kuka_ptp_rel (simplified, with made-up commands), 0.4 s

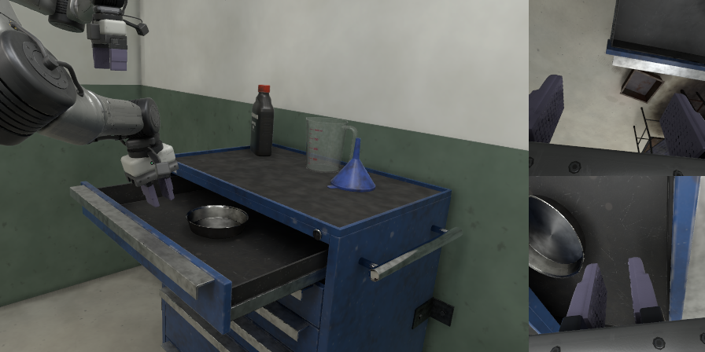R joints 0 49 -39 115 -154 71 -42, 355 -298 119, 27 0 -96, -96 1 -27, 25. L joints 74 19 -85 118 76 -97 97, 380 2 377, 0 0 -100, 0 -100 0, 94. Torso joints 610. Camera -38 -1050 402, 65 71 -27, 75 -66 6

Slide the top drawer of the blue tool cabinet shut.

R: PTP_REL {A1 -9.22, A2 5.20, A3 -1.31, A4 8.38, A5 0.06, A6 2.51, A7 5.66}
R: GRIP(0.0)
L: PTP_REL {A1 0.02, A2 0.02, A3 0.01, A4 -0.03, A5 0.00, A6 0.00, A7 -0.05}
